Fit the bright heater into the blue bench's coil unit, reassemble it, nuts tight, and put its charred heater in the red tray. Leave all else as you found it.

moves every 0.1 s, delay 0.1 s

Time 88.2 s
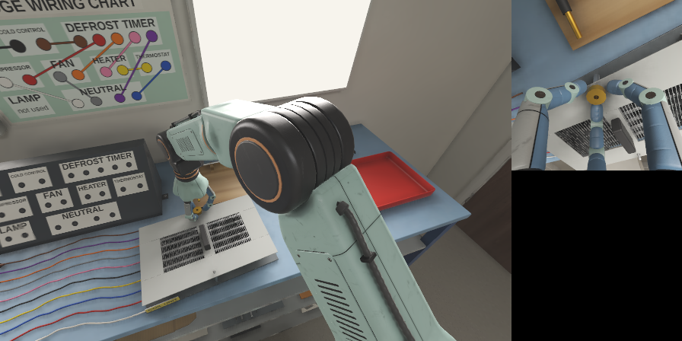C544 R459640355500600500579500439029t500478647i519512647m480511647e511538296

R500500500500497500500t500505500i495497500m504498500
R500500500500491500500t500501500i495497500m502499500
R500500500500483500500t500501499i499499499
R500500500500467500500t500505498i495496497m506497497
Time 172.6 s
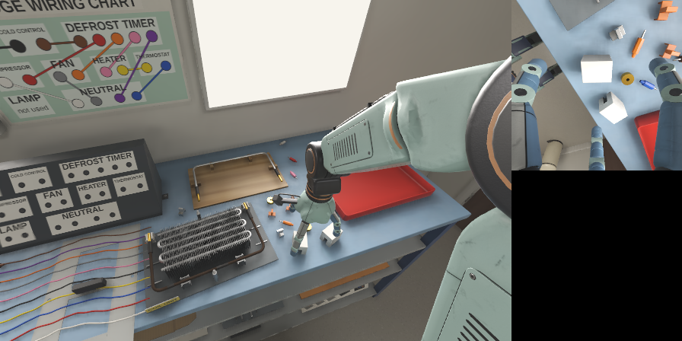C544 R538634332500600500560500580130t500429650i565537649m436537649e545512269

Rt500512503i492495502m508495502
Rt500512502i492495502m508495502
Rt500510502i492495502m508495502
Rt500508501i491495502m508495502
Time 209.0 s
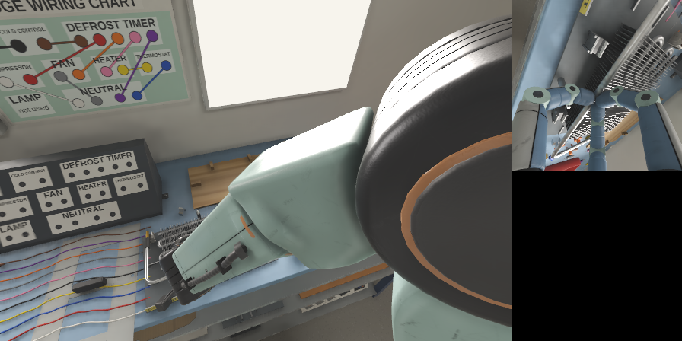C544 R468641313484589543469454583001t500488632i504505633m494505633e526516268

R500508500
R500511500
R500513500t500526474
R500514500
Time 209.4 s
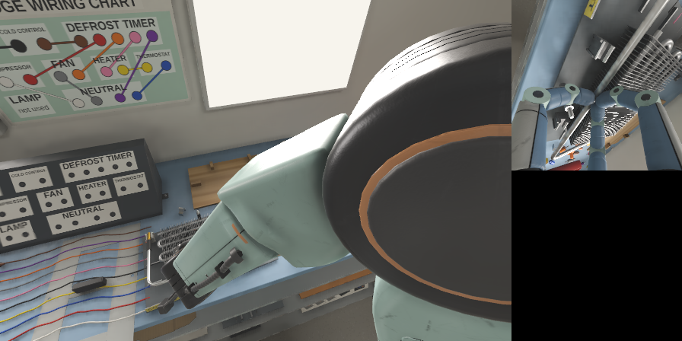C544 R468646313484589543469454583001t500488632i504505633m494505633e523517270

R500514500
R500510500
R500506500
R501503500
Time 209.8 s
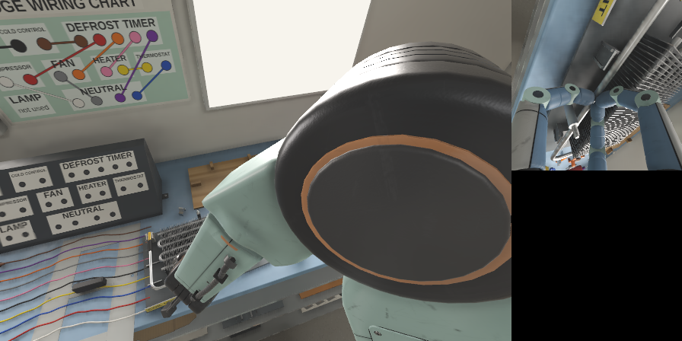C544 R468651313484589543469454583001t500488632i504505633m494505633e519519272

R501503500
R500502499
hold
hold
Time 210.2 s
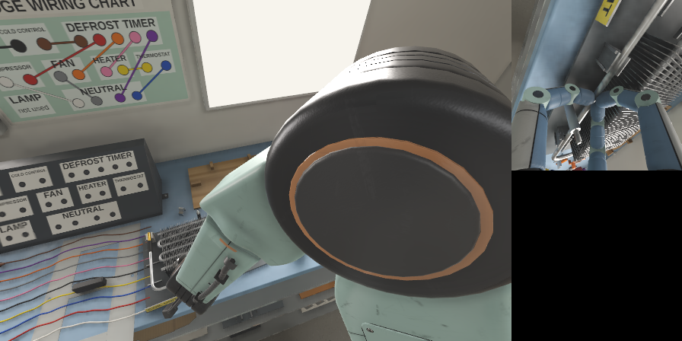C544 R468651313484589543469454583001t500488632i504505633m494505633e518520272

R500501499
hold
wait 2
R500501499
R500502499
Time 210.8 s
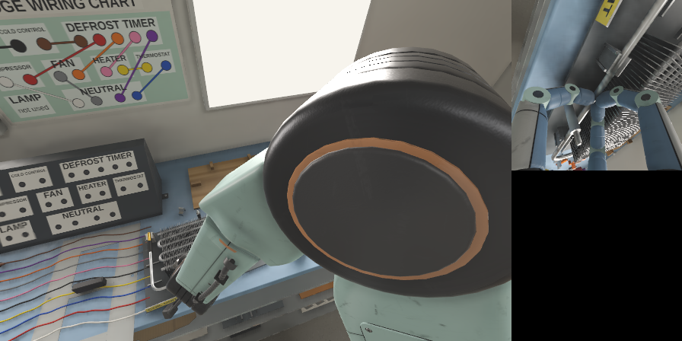C544 R468652313484589544469454583001t500488632i504505633m494505633e518520272

R500502499499500500500
hold
hold
R500501499t500526476i471480456m530481456
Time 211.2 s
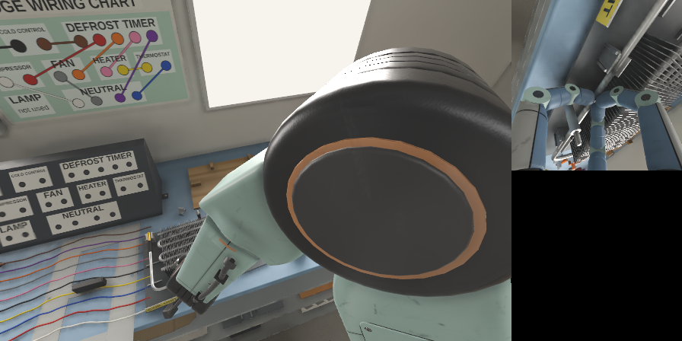C544 R468652313484589543468454583001t500488632i504505633m494505633e518520272

Rt500520483i477484469m524484469
R500500499t500506495i494494490m507494490
R500499498t500495500i509503499m492503499
R501496497t500493501i511504500m490504500
R502491495t500493501i510503501
R501487496t500497501i507502501m494502501
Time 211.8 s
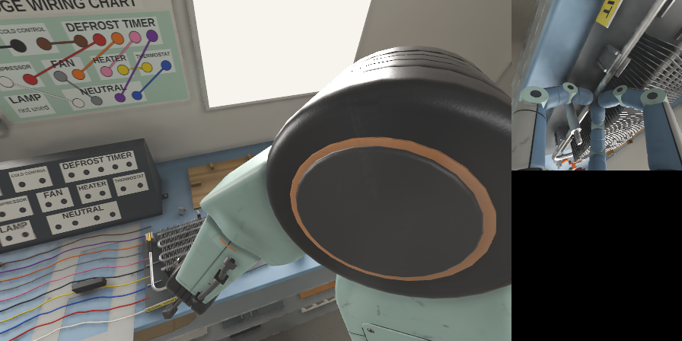C544 R469651312484589543468454583014t500483632i512508632m488508632e520519271

R501485499499500499500i503501500m498501500
R501485502494500497500t500501500i501500500
R500486503489500495500
R498486503486500495500
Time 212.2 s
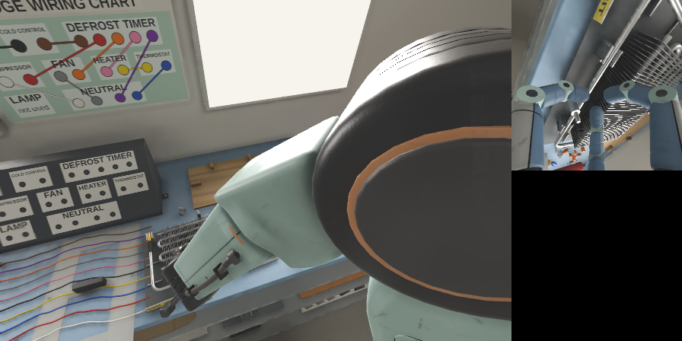C544 R469644312486592538467460586021t500482633i516509632m484509632e525516269

R498486502485500494500
R499486501485500494500
R499487500485499494500
R499487500485499494500
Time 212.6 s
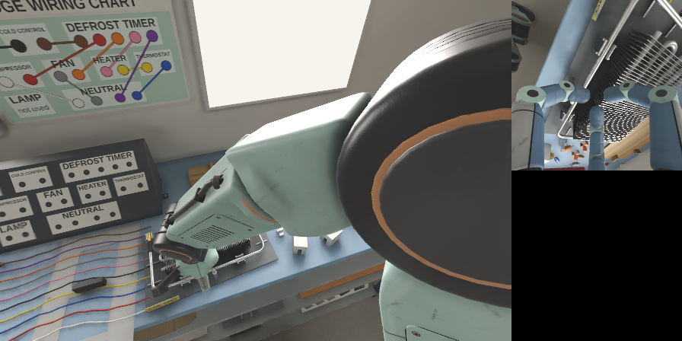C544 R469638312494598517465482592020t500482632i516509632m485509632e527516271

R499487501486500495500
R499492501490500497500
hold
hold
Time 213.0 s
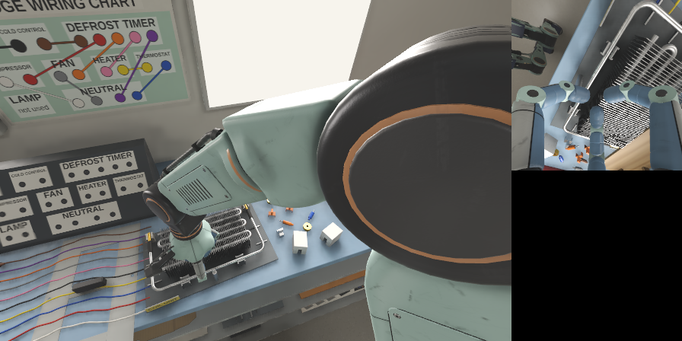C544 R469634312500600499464500593020t500482632i516509632m485509632e525518273

hold
R500500500
Rt500498502i501501502m498501502
Rt500486510i512507510m488507510
Rt500468516i532518517m468518517
Rt500448512i545526513m455526513
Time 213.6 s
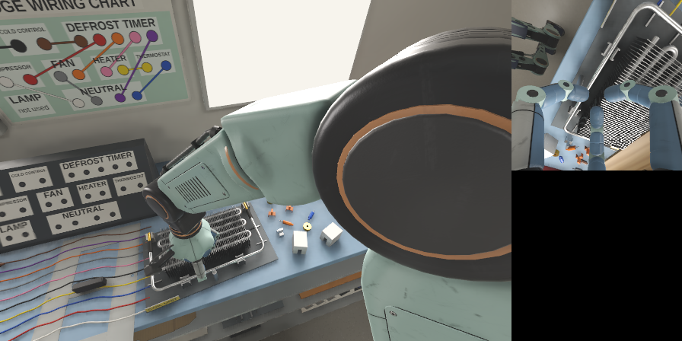C544 R469634312500600500464500593036t500474639i522513639m478513639e525518273

Rt500453504i542524504m458524504
Rt500468498i527516497m473516497
hold
hold
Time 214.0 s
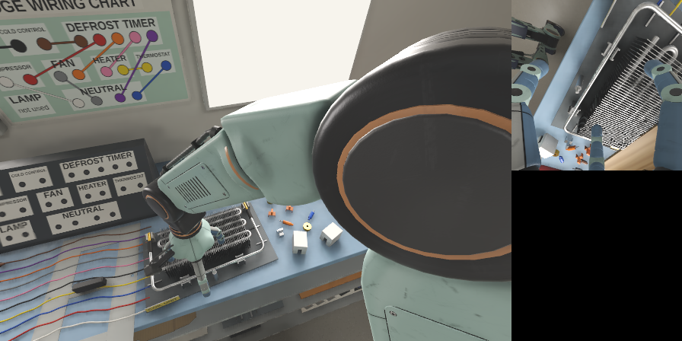C544 R469634312500600500464500593142t500421647i568539647m432539647e525518273

hold
hold
R513499504500505500500t500511500i490494500m510494500
R527498508500511499500t500513500i489494500m511494500
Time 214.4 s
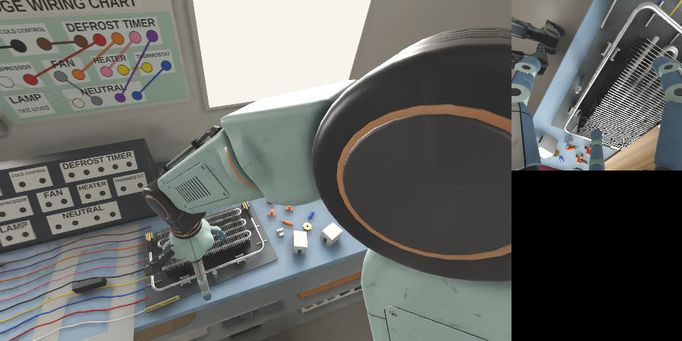C544 R469634312500600500465500594142t500419647i570540646m430541646e526517273

R538498512500515500500t500511500i490494500m510494500
R545499515500517500500t500507500i490494500m509494500
R549500516500518499500t500506500i490494500m510494500
R550500516500518499500i490494500m510494500
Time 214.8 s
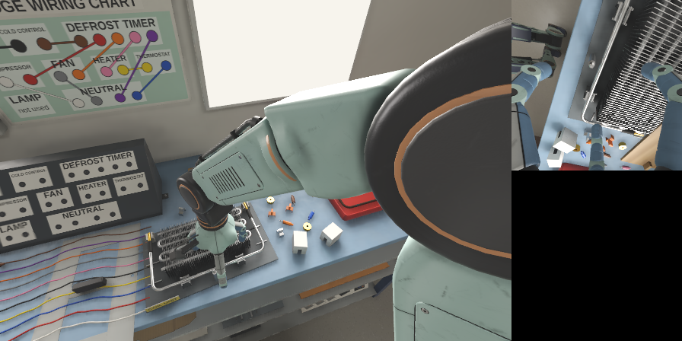C544 R487634317499600499487500599115t500433647i556532647m444532647e535514270

R549500515500518499500t500506500i490494500m510494500
R550500516500518499500t500507500i490494500m510494500
R550500516500518499500t500508500i491495500m509495500
R550500516501519499500t500509500i496498500m504498500
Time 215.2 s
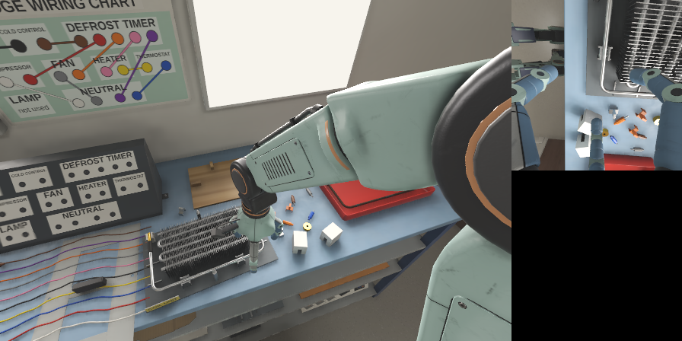C544 R508634324499600499515501599091t500441647i544525647m456525647e541512268

R549500516501518499500t500509500i497498500m503498500
R548501516500518499500t500509500i498499500m502499500
R546504515500518499500t500501499i493496499m507496499
R540509513500518499500t500518496i474485492m526485492
